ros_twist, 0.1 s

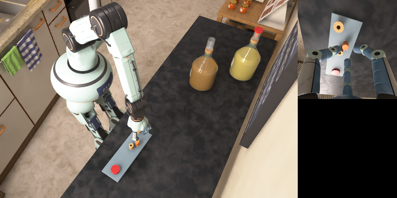R 387 -174 842, 1 0 -100, 93 -37 1, 34, tips 0 -25 146, 21 12 147, -21 12 147. Base. Camera 705 -703 1945, -27 54 -80, 90 44 0

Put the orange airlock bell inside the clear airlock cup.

twist: {linear: {x: -0.015, y: -0.041, z: -0.035}, angular: {x: -0.01, y: 0.03, z: 0.65}}
gripper: {position: 0.034}
thumb: {thumb_x: 0.000, thumb_y: 0.000, thumb_z: 0.000}
index: {index_x: 0.000, index_y: 0.000, index_z: 0.000}
middle: {middle_x: 0.000, middle_y: 0.000, middle_z: 0.000}
cmd_vel: {linear: {x: 0.000, y: 0.000}, angular: {z: 0.00}}
